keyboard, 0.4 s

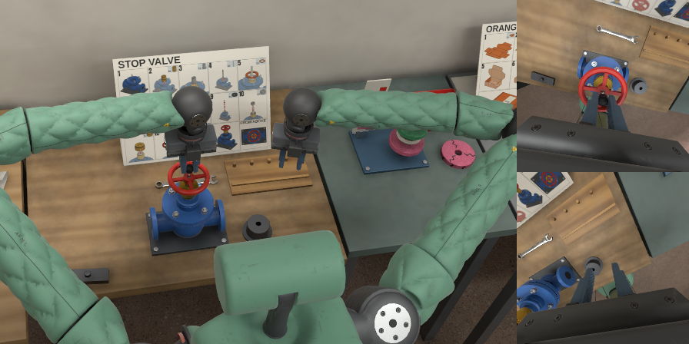R 218 1444 1152, 0 100 0, 100 0 -9, 33. L -30 1383 1074, 0 100 0, 98 0 22, 16. Base. Camera 2437, 8 79 61, 100 -10 0

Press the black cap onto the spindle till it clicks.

L> f8 s1 x16
